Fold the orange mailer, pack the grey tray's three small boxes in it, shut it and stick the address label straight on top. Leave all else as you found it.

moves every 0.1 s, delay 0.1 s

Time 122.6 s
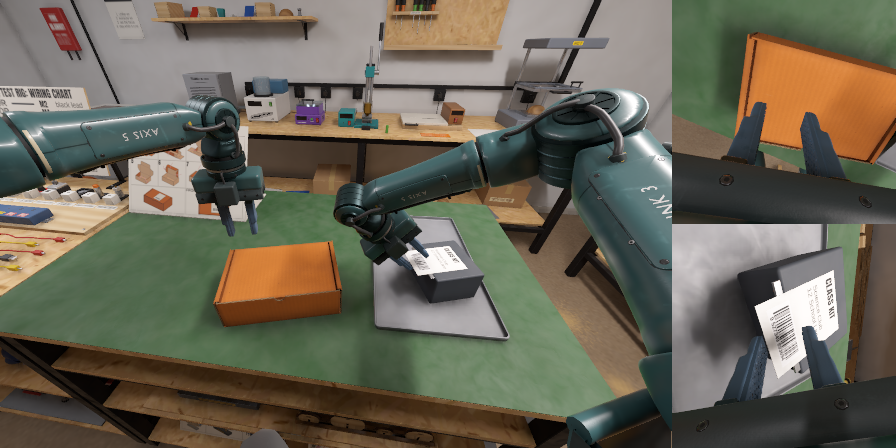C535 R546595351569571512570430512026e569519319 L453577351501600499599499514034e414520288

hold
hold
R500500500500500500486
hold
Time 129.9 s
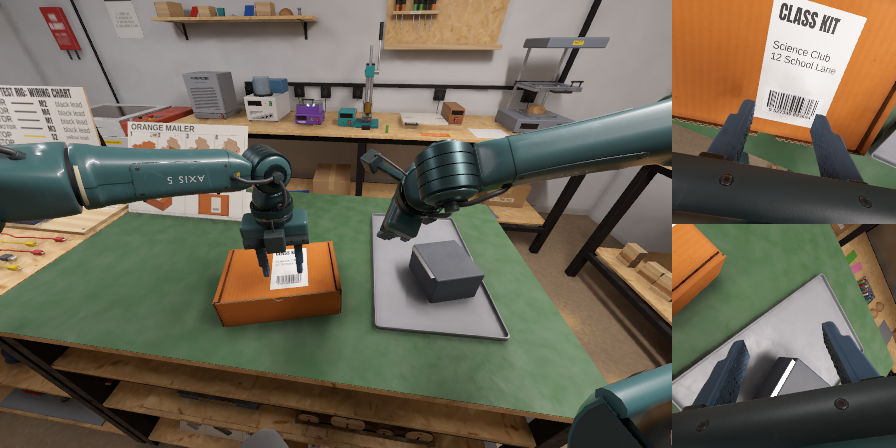C535 R527569354492573568541440568070e601508298 L469588338501600500599499514063e415520288

L448464500
L447466500
L455470500
L464476500
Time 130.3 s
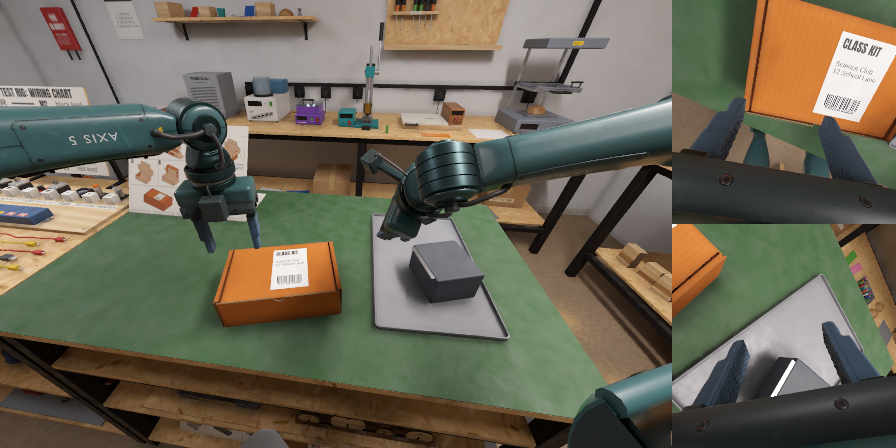C535 R527569354492573568541440568070e601508298 L448573339501600500599499513070e402515280

L479487500
hold
hold
hold
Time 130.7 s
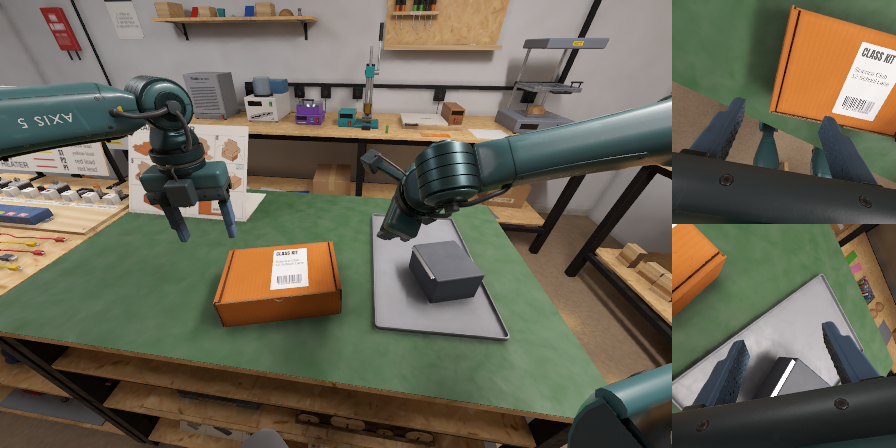C535 R527570354492573568541440568070e601508298 L443570338501600500599499513070e399514278

L500500500
hold
hold
hold
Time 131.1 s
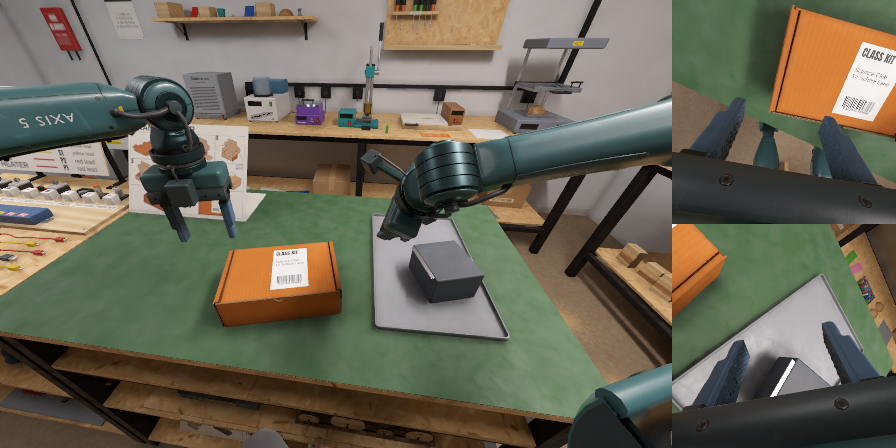C535 R527570354492573568541440568070e601508298 L443570339501600499599499513070e399514278

hold
hold
hold
hold
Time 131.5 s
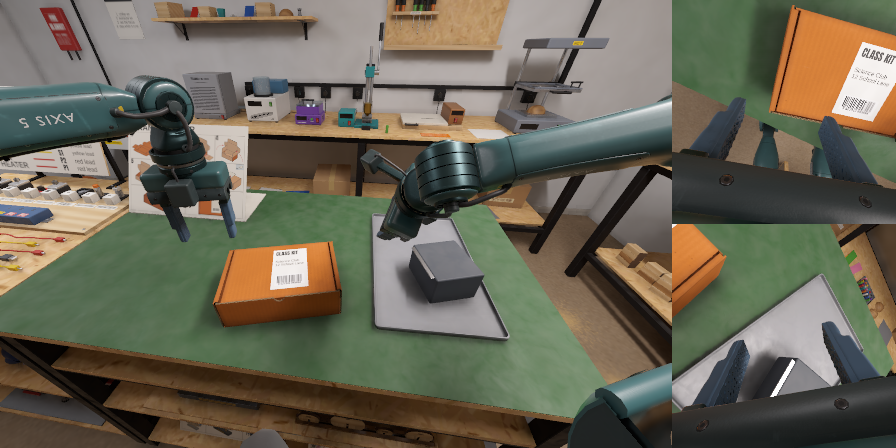C535 R527570354492573568541440568070e601508298 L443570339501600499599499513070e399514278

done
